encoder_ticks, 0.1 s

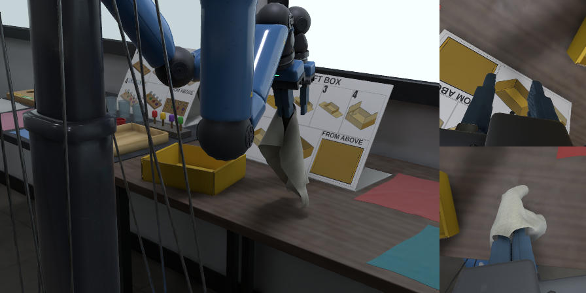R joints -20 -11 141 -2 -108 5, 382 -114 246, 36 9 -93, 24 -97 0, 6. L joints -30 27 88 -4 -111 -132, 531 -32 211, 8 2 -100, -34 94 -1, 40. Torso joints 757. Base. Camera -687 -894 553, 70 65 -29, 68 -73 1
1819,1926,3650,2021,815,2106,6,1704,2356,3046,2007,781,552,40,757,0,0,2048

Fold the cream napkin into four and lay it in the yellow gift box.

1818,1926,3650,2021,815,2107,0,1704,2356,3046,2007,781,551,40,757,0,0,2048
